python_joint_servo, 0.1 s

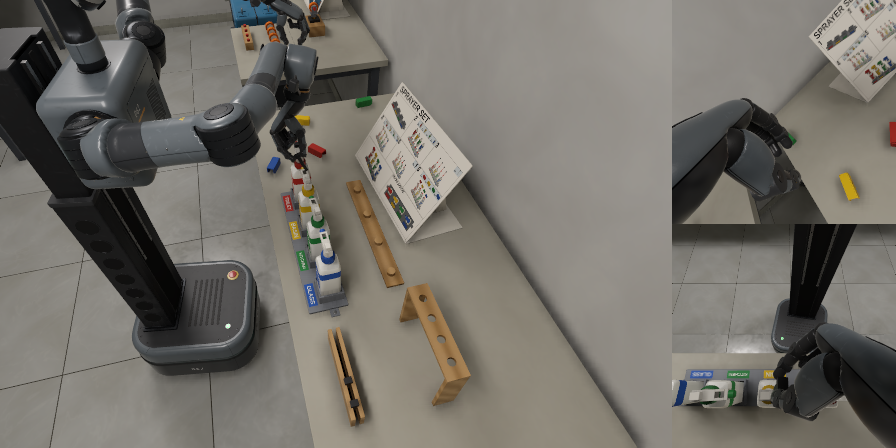R joints 98 39 -80 103 114 -103 -73, 472 -51 1034, 35 -50 -79, -86 15 -48, 4, tips 15 31 123, 25 58 124, 6 45 63, -14 43 56. L joints 73 128 -76 126 98 -46 19, 474 471 1083, -1 1 -100, -100 -1 1, 28, tips 17 -24 123, 26 -69 124, 6 -69 124, -13 -40 67. Torso joints 645. Base. Camera 505 -873 1720, 5 64 -76, 100 -8 0
right.servo_j([1.710, 0.683, -1.404, 1.792, 1.989, -1.804, -1.269])
right.gripper.move(0.004)
right.move_thumb(0.015, 0.031, 0.123)
right.move_index(0.025, 0.058, 0.124)
right.move_middle(0.006, 0.045, 0.063)
right.move_ring(-0.014, 0.043, 0.056)
left.servo_j([1.273, 2.230, -1.326, 2.196, 1.717, -0.798, 0.340])
left.gripper.move(0.028)
left.move_thumb(0.017, -0.024, 0.123)
left.move_index(0.026, -0.069, 0.124)
left.move_middle(0.006, -0.069, 0.124)
left.move_ring(-0.013, -0.040, 0.067)
torso.move(0.645)
base.move(0.000, 0.000, 0.000)

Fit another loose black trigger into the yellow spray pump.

right.servo_j([1.735, 0.665, -1.455, 1.782, 2.003, -1.763, -1.301])
right.gripper.move(0.000)
right.move_thumb(0.020, 0.044, 0.120)
right.move_index(0.024, 0.046, 0.120)
right.move_ring(-0.013, 0.043, 0.056)
left.servo_j([1.275, 2.231, -1.324, 2.197, 1.719, -0.801, 0.341])
left.gripper.move(0.029)
left.move_index(0.025, -0.070, 0.125)
torso.move(0.644)
